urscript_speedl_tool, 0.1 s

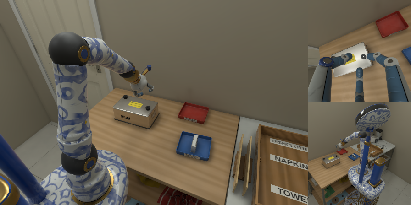R -80 555 859, 23 79 57, 28 51 -81, 42, tips 0 -29 147, 25 15 147, -25 14 146. Base. Camera 828, -3 60 80, 100 5 0

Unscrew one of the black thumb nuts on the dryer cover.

speedl(in_tool([-0.014, 0.015, 0.100, -0.47, -0.28, 0.08]), a=5)
rq_move(180)
set_thumb([0.000, 0.000, 0.000])
set_index([0.000, 0.000, 0.000])
set_middle([0.000, 0.000, 0.000])
set_base([0.000, 0.000, 0.00])
